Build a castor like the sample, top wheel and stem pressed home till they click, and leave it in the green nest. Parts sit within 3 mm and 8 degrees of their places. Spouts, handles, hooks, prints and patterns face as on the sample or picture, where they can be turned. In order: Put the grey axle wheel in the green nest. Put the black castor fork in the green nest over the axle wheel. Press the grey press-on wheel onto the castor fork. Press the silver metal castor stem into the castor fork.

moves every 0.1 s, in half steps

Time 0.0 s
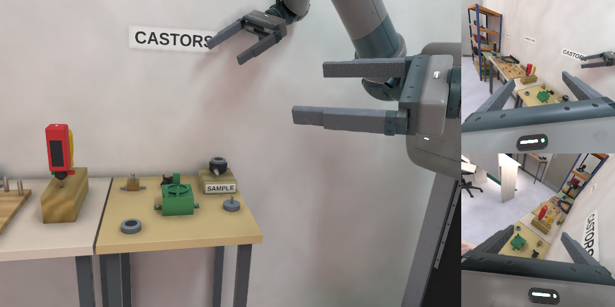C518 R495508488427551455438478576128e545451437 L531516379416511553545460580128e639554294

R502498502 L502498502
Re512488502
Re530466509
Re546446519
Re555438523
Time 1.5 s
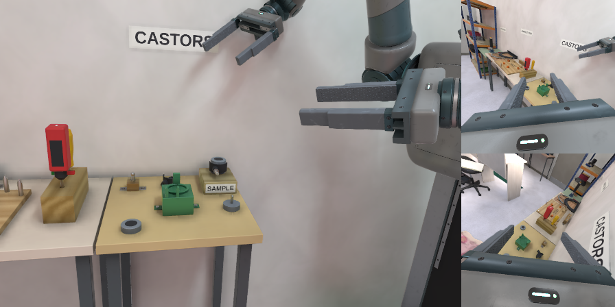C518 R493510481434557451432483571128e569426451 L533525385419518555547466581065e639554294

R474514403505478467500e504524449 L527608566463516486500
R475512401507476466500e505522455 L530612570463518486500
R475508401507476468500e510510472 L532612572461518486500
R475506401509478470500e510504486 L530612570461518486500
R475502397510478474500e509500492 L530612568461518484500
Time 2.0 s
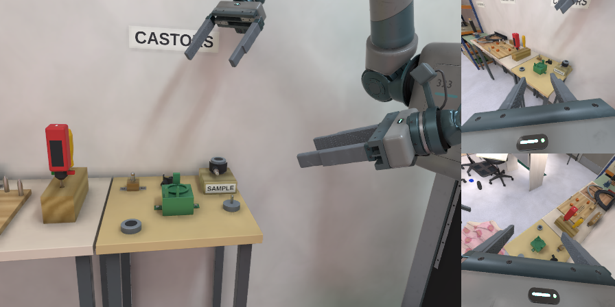C518 R487512459459574446419498558128e571430443 L539549399429541557555483582065e632554297

R477500396512478476500e501502492 L530612568463518484500
R476498394513478478500e495504493 L531610566463516484500
R476496394515478479500e488510490 L531606562463516486500
R478492394515480481500e482516487 L525588553470514489500
R478490392515480481500e477520486 L519566539476512492500
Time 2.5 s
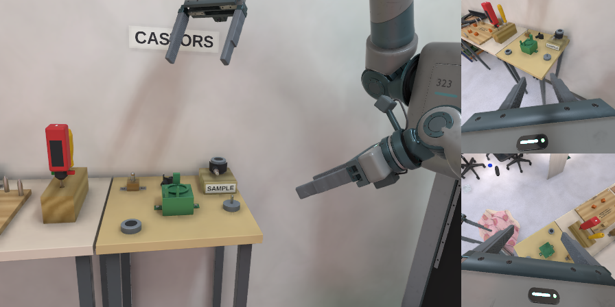C518 R481512437481584450411507545128e571431440 L544571412440561551563498577065e619556304

R480488390517480483500e471522486 L514540524
R480486390518480487500e466532479 L508518511493504497500
R478482390520480489500e462536476
R479482388521480490500e455546471
R479480388521480492500
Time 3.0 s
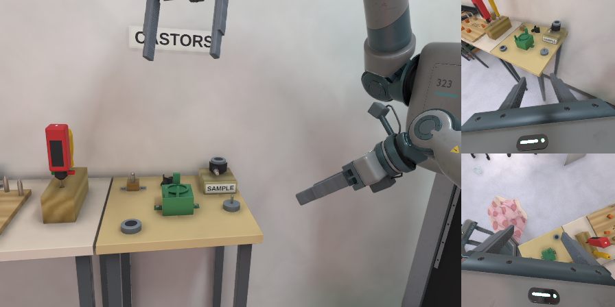C518 R476509413497592462406510533128e564437436 L545575414442565550565500576065e616556306

R477478388521480494500e442570459
R482478402519482495500e440576457
R487482419516484497500e444570467
R493488448510490498500
hold
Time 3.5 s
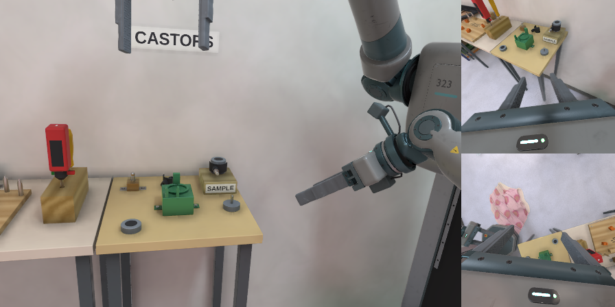C518 R473506395504597475403510523128e554450429 L545575414442565550565500576065e616556306

hold
hold
hold
hold
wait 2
R505498503 L503498504
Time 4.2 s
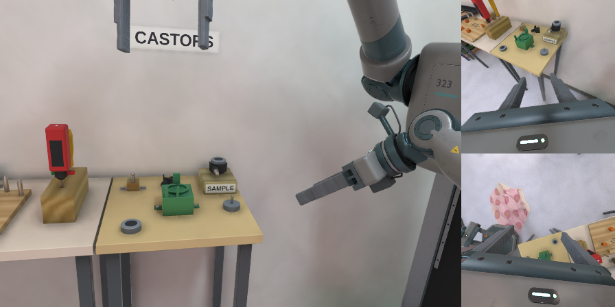C518 R473505394504597474403510523128e554451428 L545575414442565550565500576065e616556306

R505496505
hold
hold
hold
hold
Re491498510
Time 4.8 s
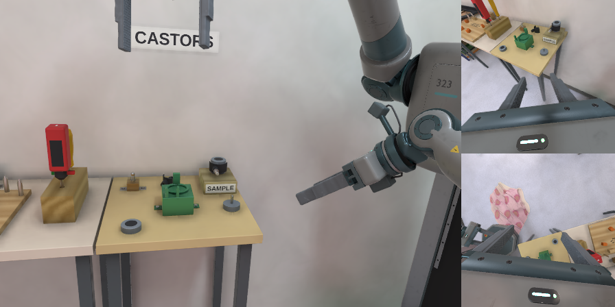C518 R473505395504597474403510523128e554450428 L545574414442565550565500576065e616556306

Re491492518
Re488486526
Re487486531
hold
hold
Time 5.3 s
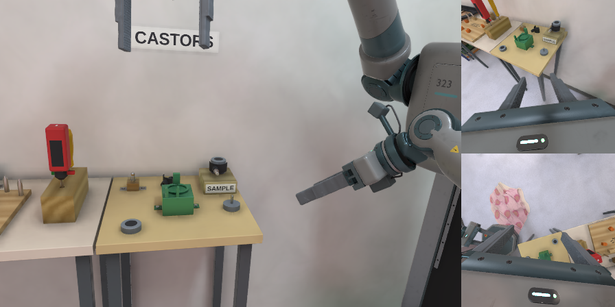C518 R473505395504597474403510523128e553447433 L545574414442565550565500576065e616556306

hold
hold
hold
hold
B502499496
B509496485
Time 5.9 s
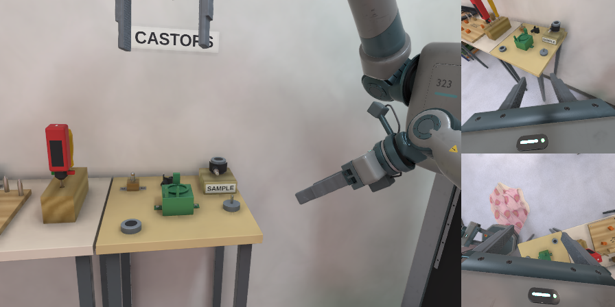C518 R472505396503597474403510524128e553446434 L545574415443564551566500575065e615556307

B518492468
B527488453
B533484442
B535483437
B534483439
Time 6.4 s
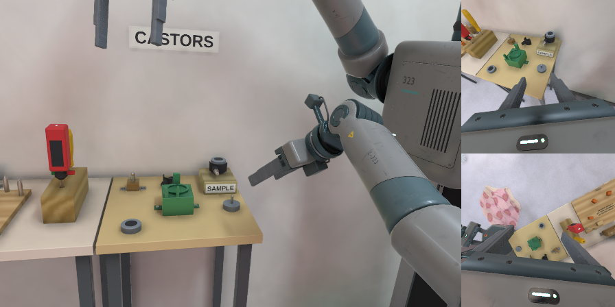C518 R446506433499597474410510543128e535447452 L521575437454565561580499560065e574556316

B530485446
B523489458
R508496499 B513494473
hold
hold
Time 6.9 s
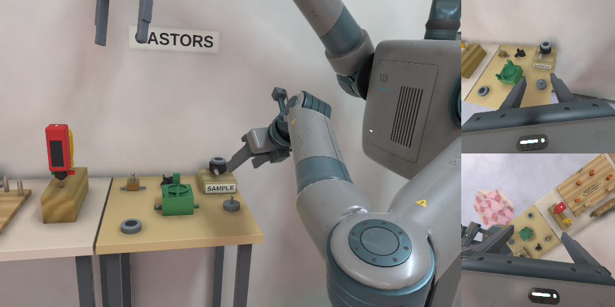C518 R437505456496596474415510552128e526446467 L512575451461565565586500551065e545556327

hold
hold
hold
hold
hold
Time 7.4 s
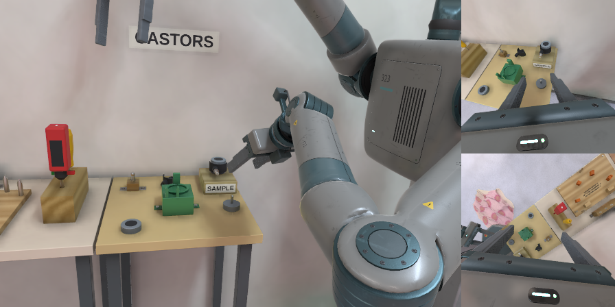C518 R437506455496597474415510552128e526447467 L512575451461565566586500551065e546556327

hold
hold
hold
hold
L501484504
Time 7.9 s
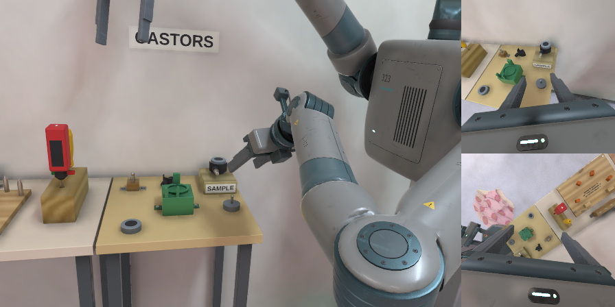C518 R437505455496597474415510552128e526447467 L512574451461565566586500551065e546556327

L499472508498502500500
L493482519498506498500
L487508531496510499500
L483546541493516497500
L480576548491522497500
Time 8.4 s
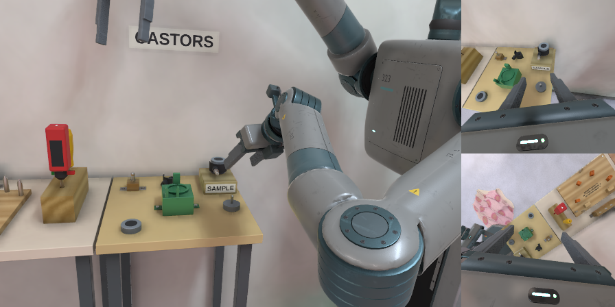C518 R437505455495597474415510552128e526447467 L510576456466567566589500545065e542554330

L479594546491524495500e490530536
L483598541491524495500e494532536
L489586530493518497500e496526527
L495564519496514499500e494506515
L499538508e497498505
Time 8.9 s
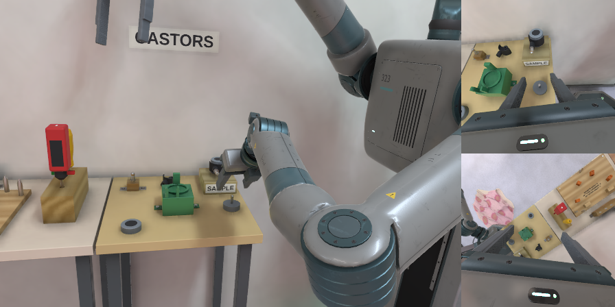C518 R437505455496597474415510552128e526446467 L506594463478571567595500532065e540559337

L500516502
L502504500498500500500
hold
L502498502
hold
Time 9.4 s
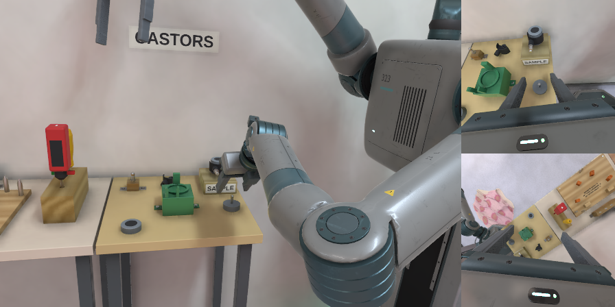C518 R437505455496597474415510552128e526446467 L506595463478572566595500531065e539558337

L502508502e500496498
L502526500e499492494
L502538500e497484492
L502542500e495480493
L502538500e493478495
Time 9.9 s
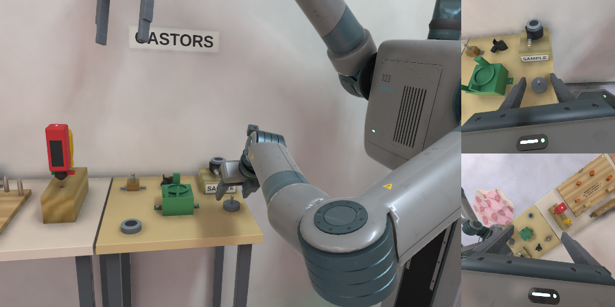C518 R437505455496597474415510552128e526446467 L506602463478572566595500531065e539556336

L502532500e495484495
L502522500e495486497
hold
hold
hold
hold
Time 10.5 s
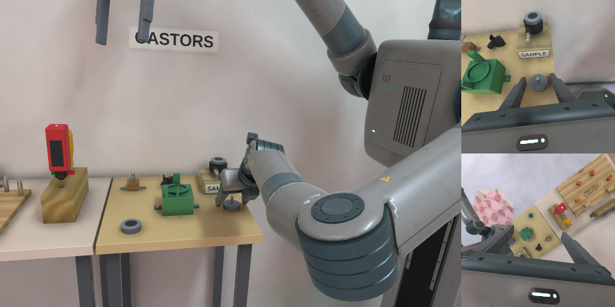C518 R437505455496597474415510552128e526446467 L506606463478572566595500532065e538553336

L502498502500500500460
L502498502500500500460
L502498502500500500460
L502498500500500500490
L500486500500500500490e491476497
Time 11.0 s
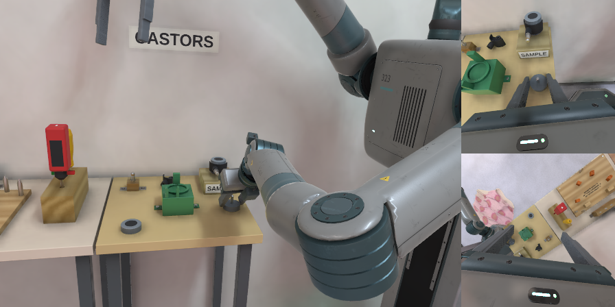C518 R437505455496597474415510552128e526446467 L506606463478572566595500532046e538553336

L494460499500498500490e481446497
L477434498500494500500e475426498
L455416495500490500500
L432410493500486500500
L414412492500484500500
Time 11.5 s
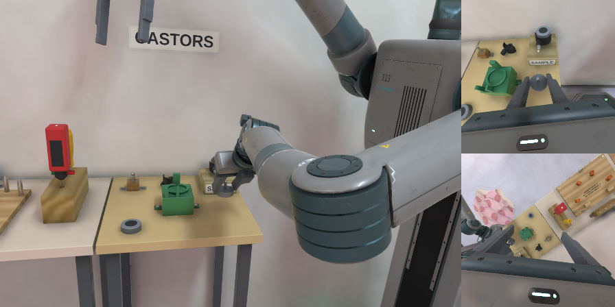C518 R437505455496597474415510552128e526446467 L500593462475572565593500536046e534540336

L401420490500484502500
L393428489500482502500
L391442488500482502500
L395460489500484502500
L414482492500488502500
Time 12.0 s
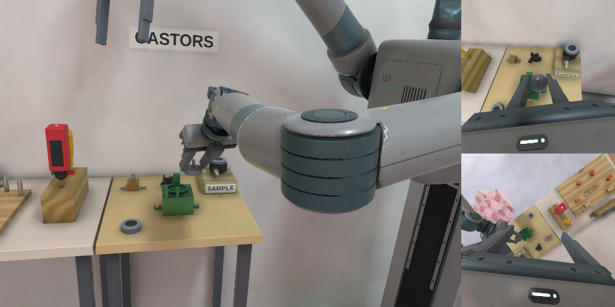C518 R437505455496597474415510552128e526446467 L477579460467572562588500547046e530529339

L442506493
L469516495500494500500
L489514498
L498506500
hold
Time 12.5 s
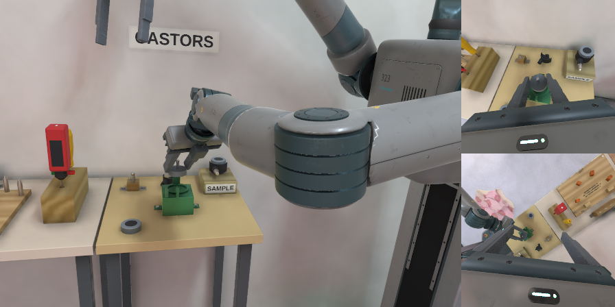C518 R437505455496597474415510552128e526446467 L469581459465572560586500551046e529529342

hold
L502518502
L502534502
L502546502
L500542502
